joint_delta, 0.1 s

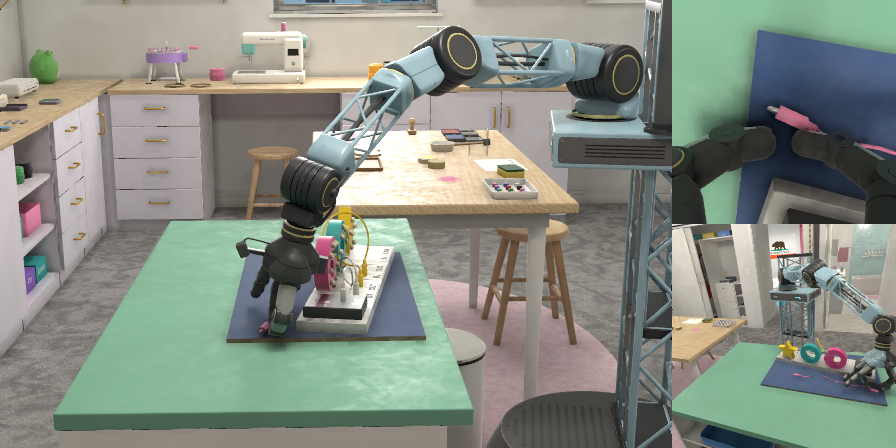R joints -45 79 27 43 134 -56 -35, 673 743 818, 26 1 -97, 30 -95 7, 12, tips 0 -19 158, 30 125 157, 0 16 160, -30 125 157. Torso joints 575. Camera 237 2385 1445, 18 -95 -25, -98 -19 -1

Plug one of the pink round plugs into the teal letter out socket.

R487486460531461554570501t500499500m500500500r500500500
